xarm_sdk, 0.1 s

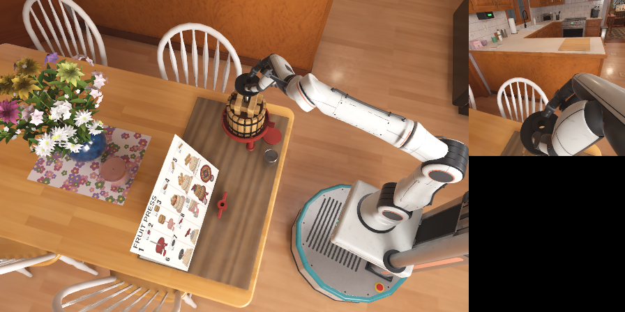R 704 -65 1143, 62 16 -77, 25 -97 1, 18, tips 26 40 176, 25 93 178, 9 64 89, -15 61 79, -31 59 72. Base. Camera 429 574 2086, 19 -35 -92, -88 -47 0
arm.set_servo_cartesian([704.4, -65.0, 1143.2, 179.5, -39.7, 15.0])
arm.set_gripper_position(110)
arm.move_thumb(25.7, 39.8, 175.8)
arm.move_index(25.2, 93.4, 178.1)
arm.move_middle(9.5, 64.2, 89.3)
arm.move_ring(-14.6, 61.1, 79.3)
arm.move_little(-31.1, 59.5, 72.3)
base.move(0.0, 0.0, 0.0)

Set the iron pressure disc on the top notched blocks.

arm.set_servo_cartesian([711.8, -65.4, 1131.2, 178.8, -40.5, 15.2])
arm.set_gripper_position(17)
arm.move_thumb(28.7, 74.7, 162.8)
arm.move_index(27.6, 57.9, 164.4)
arm.move_middle(9.5, 63.6, 89.6)
arm.move_ring(-15.0, 61.6, 78.9)
arm.move_little(-30.5, 59.4, 72.5)
base.move(-0.1, 0.0, 0.0)
